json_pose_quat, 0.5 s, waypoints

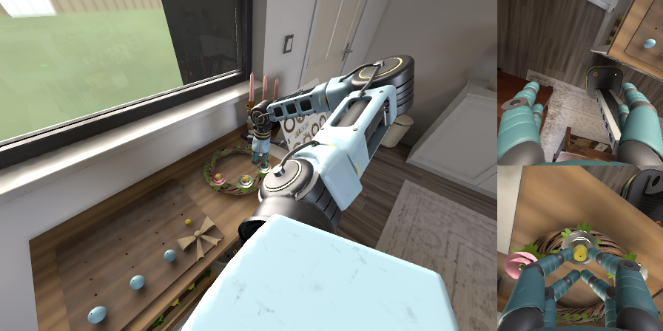R 237 -561 88, 0 0 -100, -16 99 0, 18, tips 19 -17 131, 19 17 131, -19 7 130, -19 -7 130. L 345 306 283, 0 0 -100, 0 -100 0, 112, tips 19 66 131, 19 -66 131, -19 -66 131, -19 66 131. Base. Head -67 45. Camera 83 -75 581, 28 -65 -71, -92 -39 0
{"right": {"position": [0.237, -0.561, 0.088], "rotation": [0.001, 0.079, -0.997, -0.001], "gripper": 0.018, "thumb": [0.019, -0.017, 0.131], "index": [0.019, 0.017, 0.131], "middle": [-0.019, 0.007, 0.130], "ring": [-0.019, -0.007, 0.130]}, "left": {"position": [0.345, 0.306, 0.283], "rotation": [0.000, -1.000, 0.000, 0.001], "gripper": 0.112, "thumb": [0.019, 0.066, 0.131], "index": [0.019, -0.066, 0.131], "middle": [-0.019, -0.066, 0.131], "ring": [-0.019, 0.066, 0.131]}, "base": [0.000, 0.000, 0.000], "head": [-1.168, 0.790]}

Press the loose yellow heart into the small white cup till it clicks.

{"right": {"position": [0.237, -0.561, 0.087], "gripper": 0.021, "thumb": [0.019, -0.018, 0.131], "index": [0.019, 0.019, 0.131], "middle": [-0.019, 0.019, 0.130], "ring": [-0.019, -0.019, 0.130]}, "left": {"rotation": [0.000, -1.000, 0.000, 0.000]}}
